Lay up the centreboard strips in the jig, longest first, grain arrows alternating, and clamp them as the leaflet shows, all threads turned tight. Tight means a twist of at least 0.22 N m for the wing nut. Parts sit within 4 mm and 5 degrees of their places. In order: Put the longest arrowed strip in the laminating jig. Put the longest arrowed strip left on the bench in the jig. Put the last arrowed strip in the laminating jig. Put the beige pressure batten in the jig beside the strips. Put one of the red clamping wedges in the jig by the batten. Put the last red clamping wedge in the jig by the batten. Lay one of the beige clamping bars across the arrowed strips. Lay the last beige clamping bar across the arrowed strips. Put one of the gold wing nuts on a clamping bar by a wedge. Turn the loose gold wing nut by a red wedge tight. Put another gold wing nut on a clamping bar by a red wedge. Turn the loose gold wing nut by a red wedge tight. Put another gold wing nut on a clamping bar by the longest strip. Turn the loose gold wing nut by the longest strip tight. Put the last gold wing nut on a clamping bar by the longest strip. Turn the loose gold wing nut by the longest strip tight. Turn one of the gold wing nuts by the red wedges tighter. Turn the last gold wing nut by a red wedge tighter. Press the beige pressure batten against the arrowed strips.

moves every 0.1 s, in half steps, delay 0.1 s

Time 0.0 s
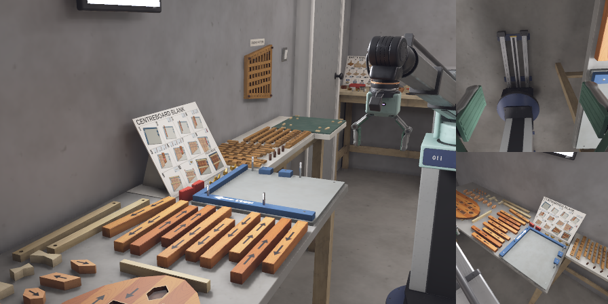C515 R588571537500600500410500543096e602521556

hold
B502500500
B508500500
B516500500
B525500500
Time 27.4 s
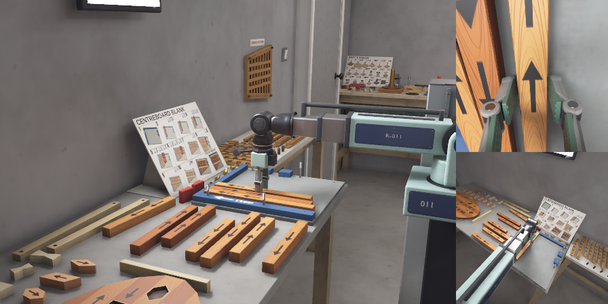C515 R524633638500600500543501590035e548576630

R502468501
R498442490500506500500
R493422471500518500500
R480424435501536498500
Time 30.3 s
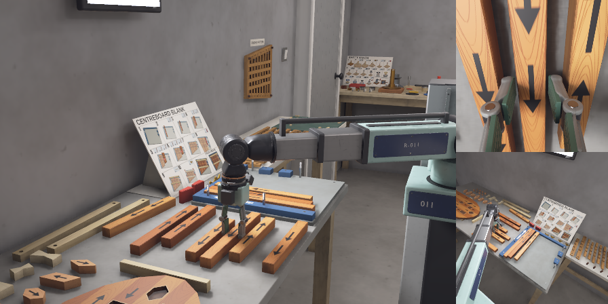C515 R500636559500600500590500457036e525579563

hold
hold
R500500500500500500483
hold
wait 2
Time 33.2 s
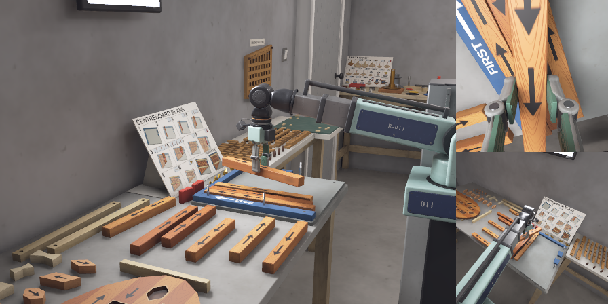C515 R524612635500600499563501577029e548560630

R528600587503458500500
R517598552503474500500
R507582523
R496550499
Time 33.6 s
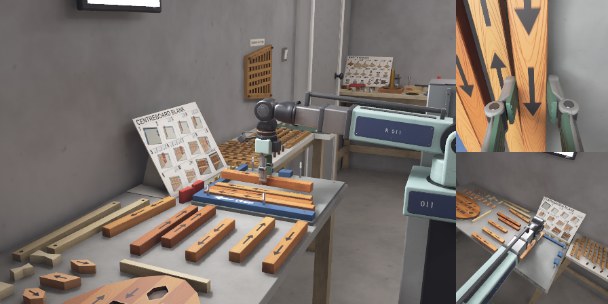C515 R528628649500600500544500590029e551573639

R488524486500498500500
R485508480
R485502480
R488502486
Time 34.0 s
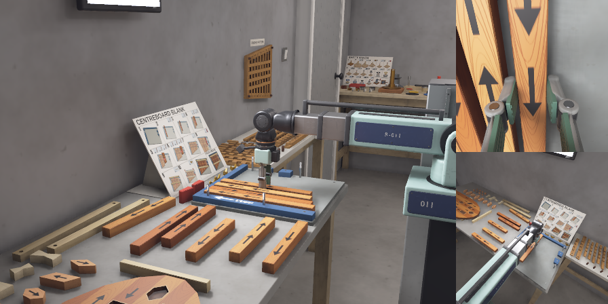C515 R527633647500600500543500590029e549576637

hold
hold
hold
R500500500500500500510
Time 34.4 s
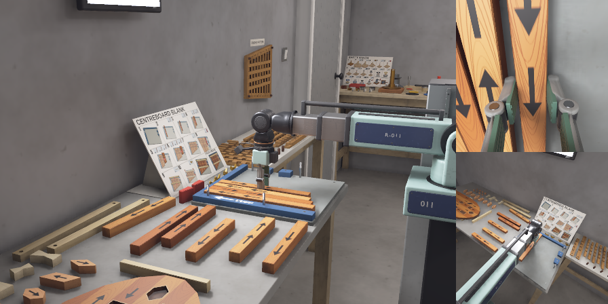C515 R526633646500600500543500591029e549576636

R500500500500500500506
hold
hold
R500496500
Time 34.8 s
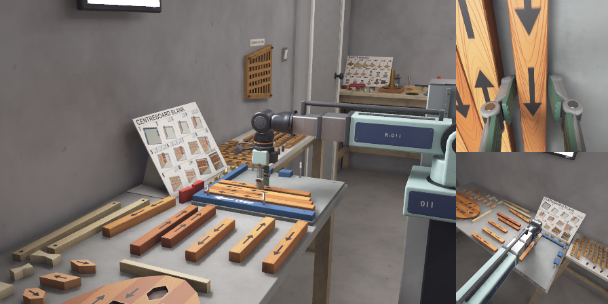C515 R526633645500600500542500591035e549576636

R500480500
R494458495500504500500
R472438475500518500500
R445432448500534500500
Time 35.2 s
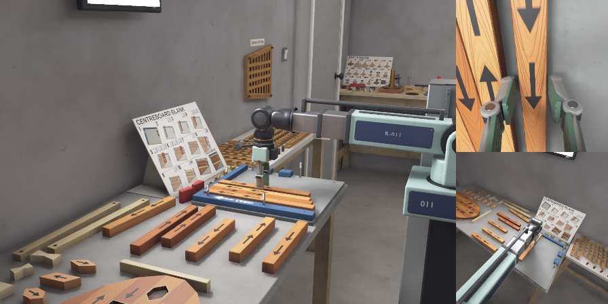C515 R524627644500600500545500589035e547571635

R417442421500550500500
R401458403500560500500
R393472393500566500500
R390482391500568500500
